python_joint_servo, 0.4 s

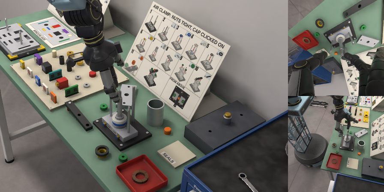R joints 60 26 48 128 -59 28 -24, 598 -202 195, 26 -16 -95, 52 85 0, 51, tips 0 -38 175, 30 121 160, 0 36 178, -30 120 161. Torso joints 569. Base. Camera -7 -1116 981, 50 63 -60, 80 -60 4
arm.servo_j([1.047, 0.456, 0.846, 2.230, -1.026, 0.487, -0.426])
arm.gripper.move(0.051)
arm.move_thumb(0.000, -0.038, 0.175)
arm.move_index(0.030, 0.121, 0.160)
arm.move_middle(0.000, 0.036, 0.178)
arm.move_ring(-0.030, 0.120, 0.161)
torso.move(0.569)
base.move(0.000, 0.000, 0.000)

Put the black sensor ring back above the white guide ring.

arm.servo_j([1.289, 0.554, 0.923, 2.299, -1.020, 0.389, -1.015])
arm.gripper.move(0.050)
arm.move_index(0.030, 0.125, 0.157)
arm.move_ring(-0.030, 0.123, 0.158)
